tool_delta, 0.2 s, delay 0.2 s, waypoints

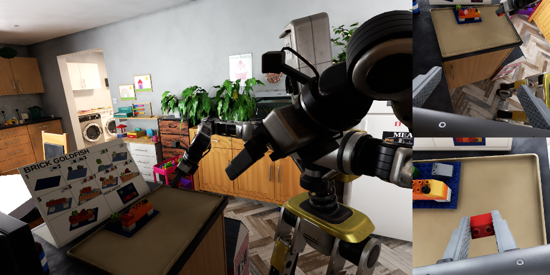R -154 392 829, -57 81 14, 24 0 97, 30. L 81 131 338, -40 68 62, 83 -3 56, 110. Base. Camera 1413, -2 25 97, 100 7 0

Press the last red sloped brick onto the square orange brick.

R526461519530500460470 L499501500 B501500500
